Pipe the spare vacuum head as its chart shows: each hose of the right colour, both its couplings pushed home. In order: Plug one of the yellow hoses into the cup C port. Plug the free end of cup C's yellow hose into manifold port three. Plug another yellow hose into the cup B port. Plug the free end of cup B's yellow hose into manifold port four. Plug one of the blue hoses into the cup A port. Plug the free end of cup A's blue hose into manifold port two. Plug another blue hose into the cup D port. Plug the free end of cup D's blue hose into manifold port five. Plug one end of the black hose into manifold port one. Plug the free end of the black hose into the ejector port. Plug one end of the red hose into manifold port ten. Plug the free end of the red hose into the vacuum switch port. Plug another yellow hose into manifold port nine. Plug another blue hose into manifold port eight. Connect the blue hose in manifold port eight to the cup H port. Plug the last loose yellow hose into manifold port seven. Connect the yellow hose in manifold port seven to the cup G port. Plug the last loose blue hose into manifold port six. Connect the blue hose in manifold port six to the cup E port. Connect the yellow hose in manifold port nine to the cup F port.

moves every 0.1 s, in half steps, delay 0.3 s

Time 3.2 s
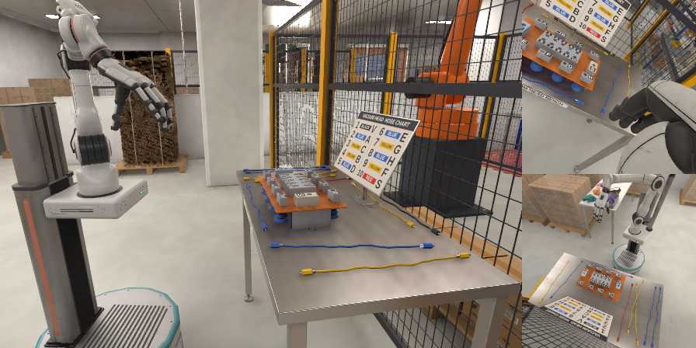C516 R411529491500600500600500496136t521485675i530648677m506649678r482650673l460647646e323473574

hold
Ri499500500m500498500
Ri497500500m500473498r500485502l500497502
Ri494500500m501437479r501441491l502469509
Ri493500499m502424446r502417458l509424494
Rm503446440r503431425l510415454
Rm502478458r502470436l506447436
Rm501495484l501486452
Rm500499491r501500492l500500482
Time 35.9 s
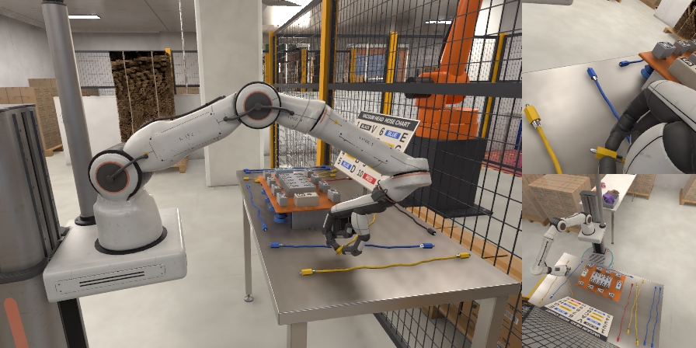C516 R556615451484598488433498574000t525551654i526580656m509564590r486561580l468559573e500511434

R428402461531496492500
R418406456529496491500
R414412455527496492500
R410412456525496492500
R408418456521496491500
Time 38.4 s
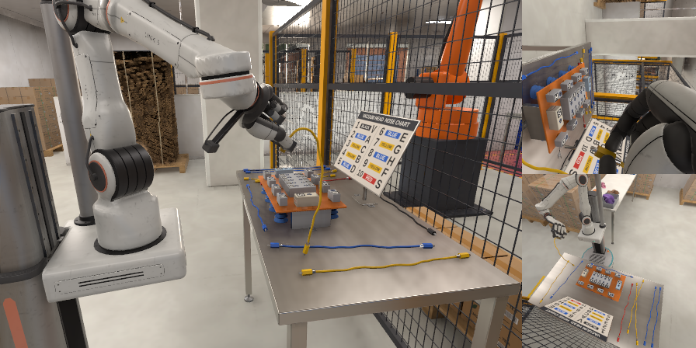C516 R521536441573559536464488593000t525552654i526579656m509564589r486561580l468559573e408460438

R585494570517544484500
R565492562516542486500
R548492556513540489500
R533490550510536492500
R520492544510532494500
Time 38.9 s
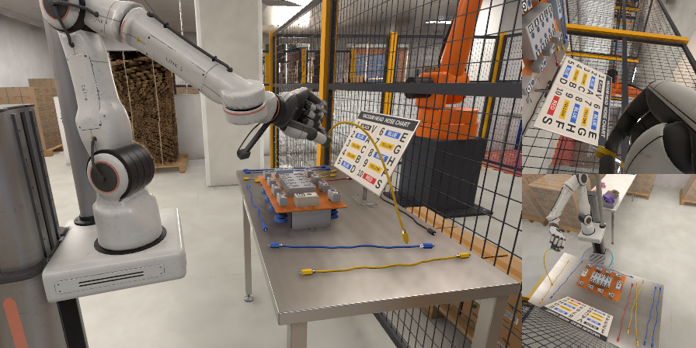C516 R549535459589544508504474596000t525552654i526579656m509564589r486561580l468559572e404460433

R509492537509526496500
R500494531508522500500
R495492528506520502500
R487492526505518503500
R484494523505516503500
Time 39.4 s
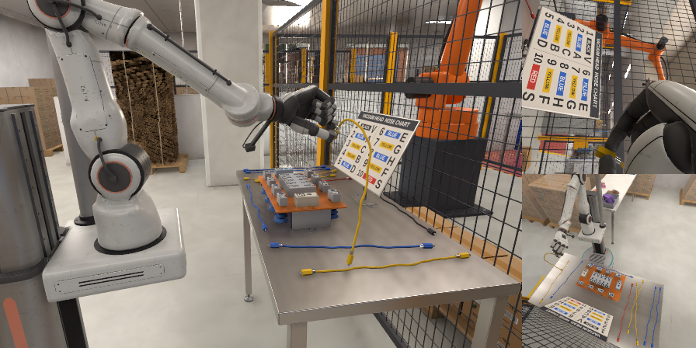C516 R555534469589544485531466589000t525552654i526579656m509564589r486561580l468559572e402460428

R478494521505514505500
R475496518504514507500
R469496517502514507500
R465496516502512507500
R462496513504512509500
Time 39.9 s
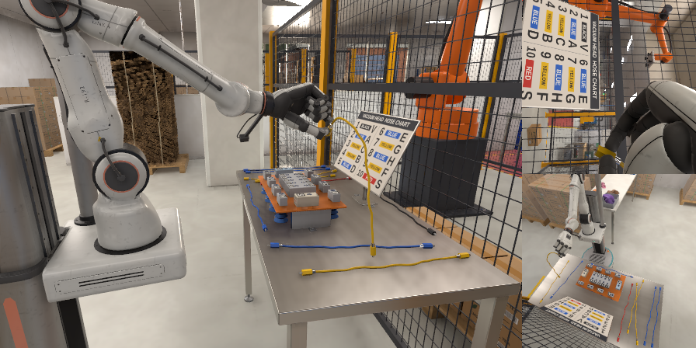C516 R551533474584548475545465582000t525552654i526579656m509564589r486561580l468559572e401461423

R458498510503512511500
R452500510501512513500
R448500509500512515500
R442500508500512516500
R436502508499510520500
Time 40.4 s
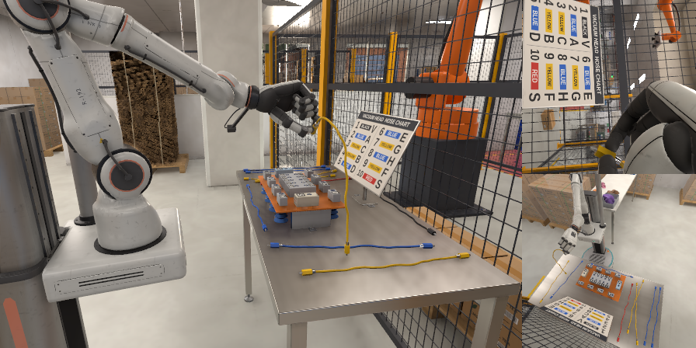C516 R540533477576556467557467575000t525552654i526579656m509564589r486561580l468559572e397463416

R429504511497508526500
R424504513494508530500
R429510521494506530500
R439516530492504531500
R464526542491502527500
